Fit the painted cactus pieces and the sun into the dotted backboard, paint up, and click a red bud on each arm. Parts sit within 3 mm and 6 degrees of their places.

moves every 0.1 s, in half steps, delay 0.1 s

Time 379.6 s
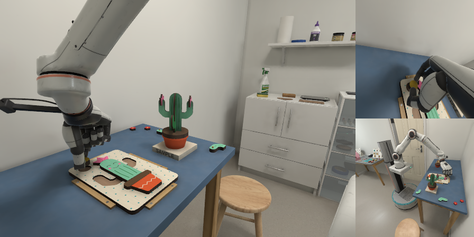C517 R436575380498600505477495597014t525541655i525588657m509564589r486561580l469559572e526449317

R502496501500500500500
hold
hold
R503498499
hold
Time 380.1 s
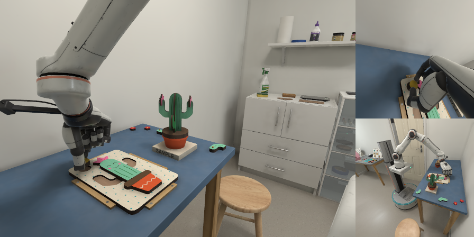C517 R436574380499600505477495597014t525541655i525588657m509564589r486561580l469559572e526449317

hold
R504498502
hold
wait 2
R502504501
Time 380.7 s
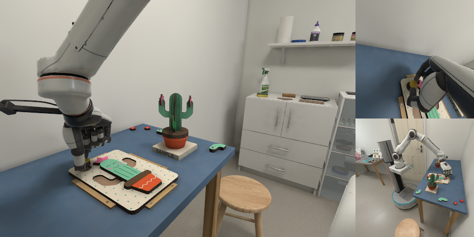C517 R436575380499600505477495597014t525541655i525588657m509564589r486561580l469559572e526449317

R501508503
R501510503
R502506501
R503504499
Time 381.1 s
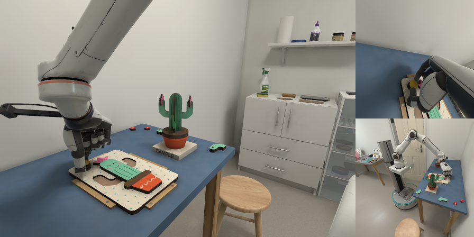C517 R436577381499600505477495597014t525541655i525588657m509564589r486561580l469559572e525450318

R503504499
R503504499
R502504501
hold
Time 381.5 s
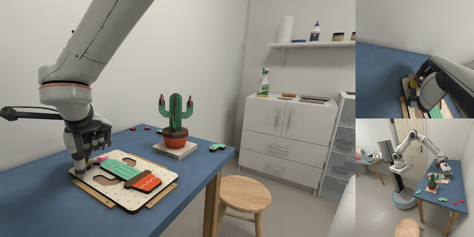C517 R436578381499600505477495597014t525541655i525588657m509564589r486561580l469559572e525451318

hold
hold
Rt500505498i500495498
Rt501500500i500499500
Rt500499500i500501500
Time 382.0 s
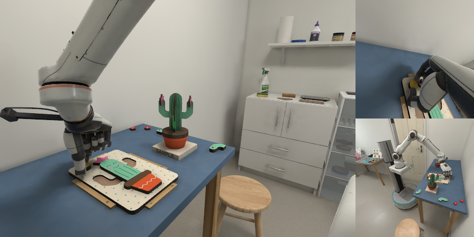C517 R436578381499600505477495597014t525541655i525588657m509564589r486561580l469559572e525451318

Rt500498500i500502500
Rt499497500i500503500
Rt499496500i499506500m500498506r500499502l500500503
Rt499499499i499505499m500497510r500497509l501497507
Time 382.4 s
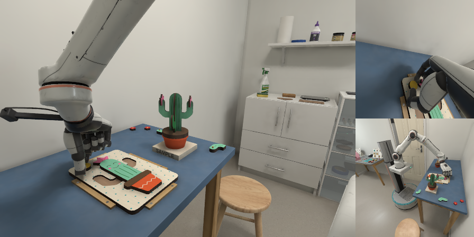C517 R436578381499600505477495597018t524538655i525592657m509563591r486561580l468559573e525451318

Rm500498511r500498506l501498504
Rt500501500m499500509l501498506
Rr500498505l501499506
Rm500501503
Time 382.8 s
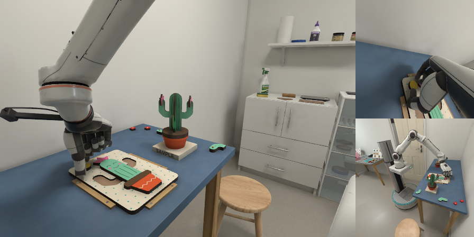C517 R436578381499600505477495597019t524538655i524595656m509562604r486558588l469556581e525451318

Rr500498504
R503492499m500500501r500500503l501500501
R503482499r500501502
R504474500r500501502
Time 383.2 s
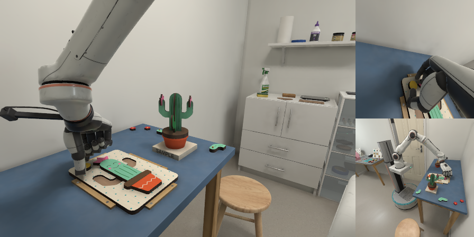C517 R436577381499600505477495597019t524539655i524595656m509562605r486556593l470556584e525450318

R507470499
R516470499
R531474499
R531482499
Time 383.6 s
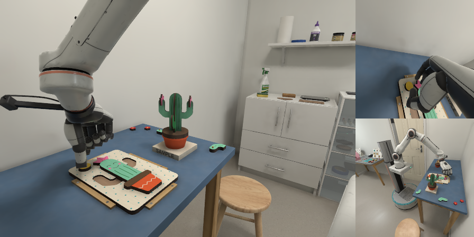C517 R439571380498600505477495597019t524539655i524595656m509562605r486557594l470556584e530446316

R516492499
hold
hold
hold
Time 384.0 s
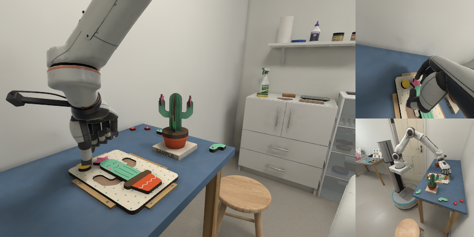C517 R441570380498600505477495597019t524539655i524595656m509562605r486557594l470556584e531444316

R511470501t500498500i500502500
R518442499
R529418498499498502500i500501500
R542408500498494504500
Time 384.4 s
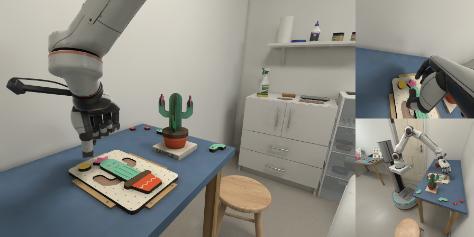C517 R444560380498600505477495597021t524537655i524597656m509562605r486557594l470556584e537438314

R553404500498492504500
R557404500498490504500
R561408502497490503500
R566414504496490505500
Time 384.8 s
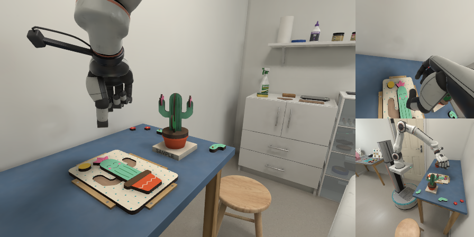C517 R456539380494600504470494595021t524537655i524597656m509562605r486557594l470556584e556426309

R575420508496488505500
R585428512497486507500
R590442519496484509500
R593458523494482508500
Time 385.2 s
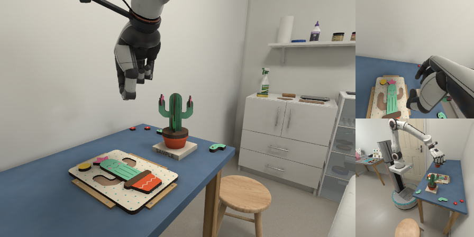C517 R473524382487599501460494592021t524537655i524597656m509562605r486557594l470556584e577420302

R582474522495484506500
R571484524496488505500
R564492523496488505500
R558496522496488505500
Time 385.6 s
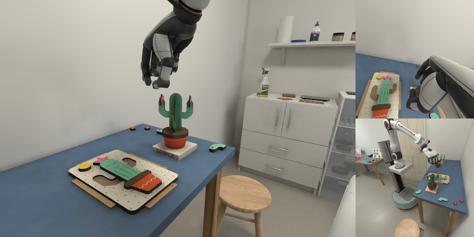C517 R489520387483598496451495587021t524537655i524597656m509562605r486557594l470556584e587419296

R556498521496490505500
R556500521496490505500
R555500523496488505500
R558500527496486505500
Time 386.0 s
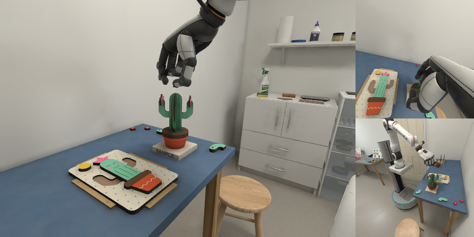C517 R501520392479597492444495582021t524537655i524597656m509562605r486557594l470556584e589419294

R563502531496486505500
R575506539495484506500
R585508546494482508500
R588516554492480507500
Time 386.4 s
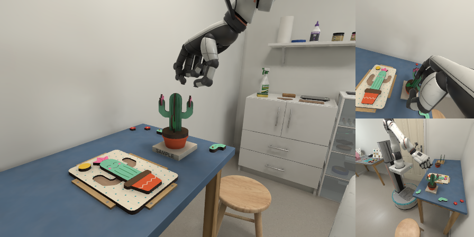C517 R516521399475596485434495575021t524537655i524597656m509562605r486557594l470556584e587419299

R586528557493480506500
R579544558491482505500
R570554559491484505500
R559568554494488504500
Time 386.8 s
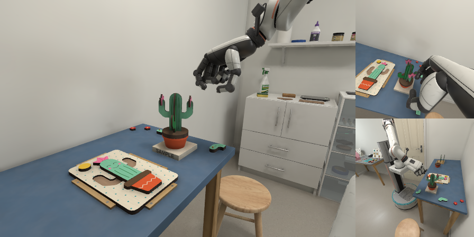C517 R533529412473593476425495565021t524537655i524597656m509562605r486557594l470556584e587423320

R548582544495490502500
R535592534497492501500
R526600525497494501500
R515600516
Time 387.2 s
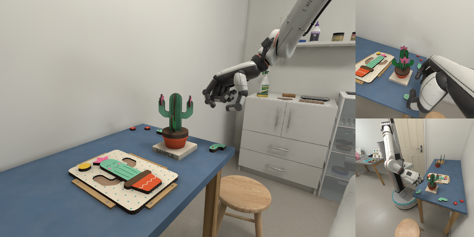C517 R541547420473592471420495560021t524537655i524597656m509562605r486557594l470556584e588429336

R509600509
R505586503503500499500
R501566498
R499538497
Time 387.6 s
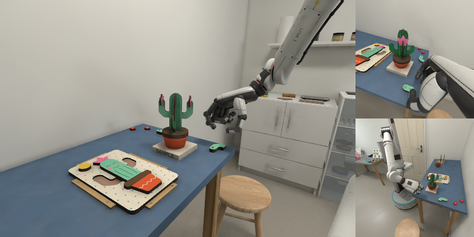C517 R543569422473591470420496559021t524537655i524597656m509562605r486557594l470556584e590441352

hold
R501498498
hold
hold
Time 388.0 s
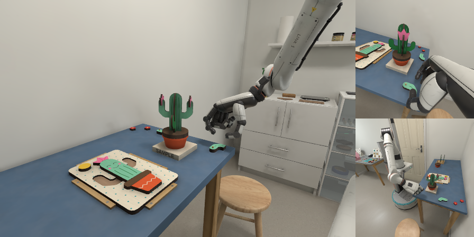C517 R543570422473592471420495560021t524537655i524597656m509562605r486557594l470556584e589441353

hold
R499498497
R497498497
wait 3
R484518488
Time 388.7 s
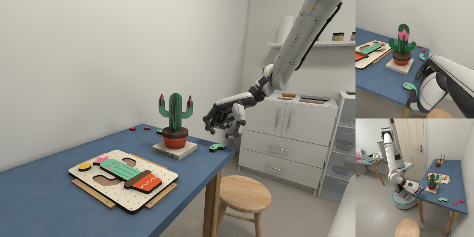C517 R543570422473592471420496560021t524537655i524597656m509562605r486557594l470556584e589441353

R469534481
R473536483
R486524491
R495518496
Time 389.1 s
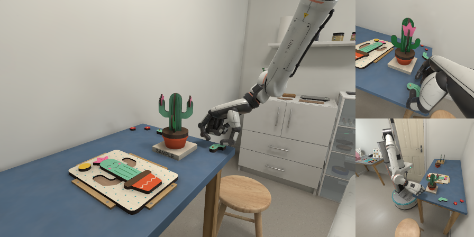C517 R538577419473592471420496560021t524537655i524597656m509562605r486557594l470556584e587443355

R499516497
R501510498
R501506498
R501502498
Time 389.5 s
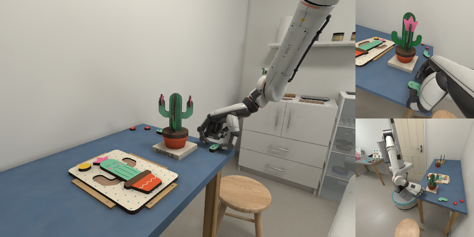C517 R538580419473592471420496560021t524537655i524597656m509562605r486557594l470556584e587445356

hold
hold
Rt500504500i500497500
Rt500506500i500495500
hold
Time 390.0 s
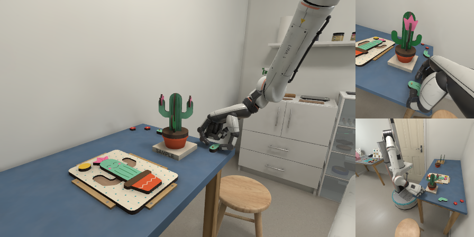C517 R538580419473592471420495560017t524540655i524594656m509562605r486557594l470556584e587445357

Ri500495500
Ri500495500
Rt500501500i500495500
Rt500502500i501495500
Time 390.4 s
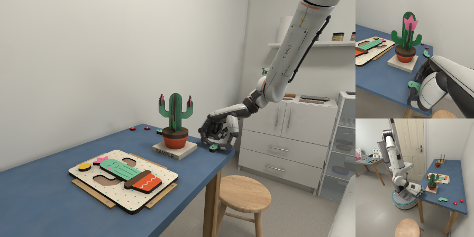C517 R538580419473592471420495560011t524543655i525589657m509562605r486557594l470556584e587445357

Rt500503500i501495500
Rt500504500i501494500
Rt500504500i500494500
Rt500501498i500498498
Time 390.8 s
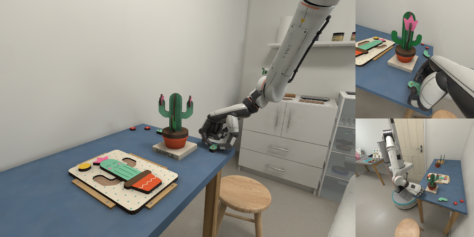C517 R538580419473592471420495560007t524545656i525585658m509562605r486557594l470556584e587445357

Rt501505497i501495496m500500497r500501497l500500497
Rt501508496i502492495m500500495r500500496
Rt501509496r500500496l501501496
Rt501510496i501490496m500500495r500500496l501501496
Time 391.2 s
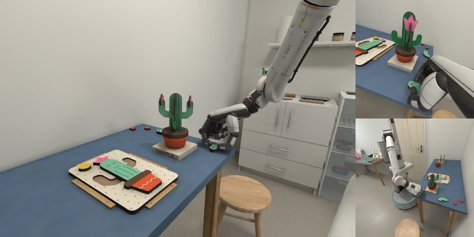C517 R538580419473592471420495560007t524545655i526585657m509562600r486557590l470556581e587445357

Rm500500496r500500496
Rm500500496r500501496l500501497
Rm500500496r500501496l500501497
Rm500500496r500501496l500501497
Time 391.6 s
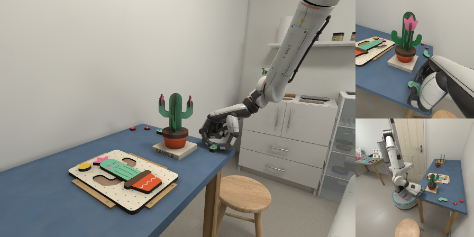C517 R538580419473592471420495560007t524544655i525585657m509562595r486558585l470558577e587445357

Rm500500496r499501496l500501497
Rm500501497r499501497l500501497
hold
Rm500502498r500502498
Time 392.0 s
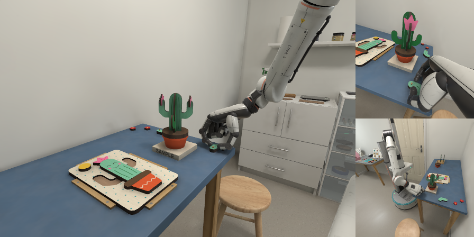C517 R538580419473592471420495560008t524544655i525584657m509563590r486559581l469559573e587445357

R501494498
R501474498
R499450497
R499424497
R498404495
